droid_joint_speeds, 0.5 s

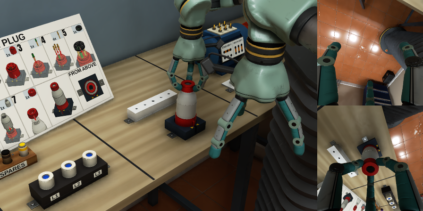R joints 74 34 -72 114 -146 130 137, 445 -139 155, 0 0 -100, 29 96 0, 35, tips 0 -26 145, 24 10 146, -20 14 146. L joints 106 62 -85 118 -121 130 -80, 402 316 305, 0 0 -100, 0 -100 0, 142, tips 0 82 147, 71 -41 147, -71 -41 147. Torso joints 438. Camera 613 891 729, -7 -85 -53, -100 7 2

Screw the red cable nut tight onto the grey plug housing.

[0.03, 0.00, 0.01, 0.00, 0.02, 0.02, -0.01, 0.68, 0.000, -0.021, 0.004, 0.021, 0.010, 0.005, -0.021, 0.015, 0.005, 0.00, 0.00, 0.00, 0.00, 0.00, 0.00, 0.00, 0.00, 0.000, 0.000, 0.000, 0.000, 0.000, 0.000, 0.000, 0.000, 0.000, 0.000]
